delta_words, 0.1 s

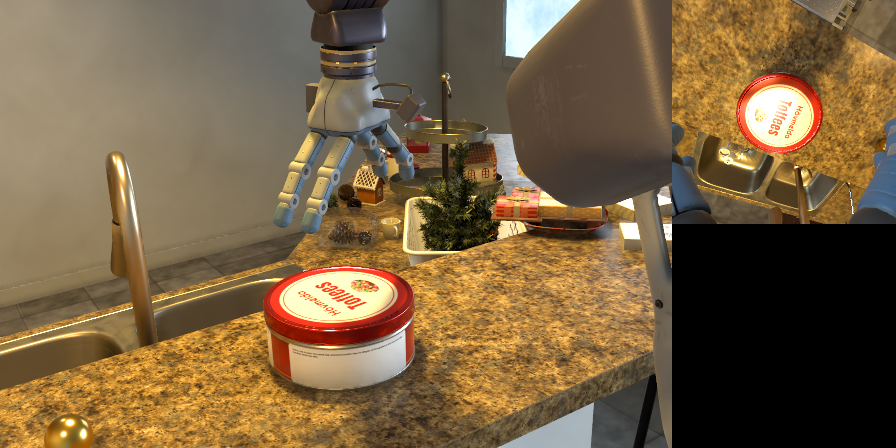R 1 275 818, -4 100 2, -55 0 -83, 126, tips 19 -100 127, 18 102 129, -18 100 130, -18 -101 130. Camera 477, -2 34 94, 100 5 0

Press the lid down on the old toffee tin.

done
